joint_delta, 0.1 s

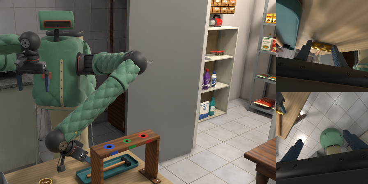R joints 105 23 -83 107 -73 98 -93, 638 75 296, 0 0 -100, 0 -100 0, 110. L joints 109 34 -132 88 115 -104 9, 753 327 17, -58 39 -72, -55 -83 -1, 54. Torso joints 538. Camera 1803 575 685, -95 -3 -31, -4 100 3

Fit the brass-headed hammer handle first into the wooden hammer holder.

L499502502500501502497512
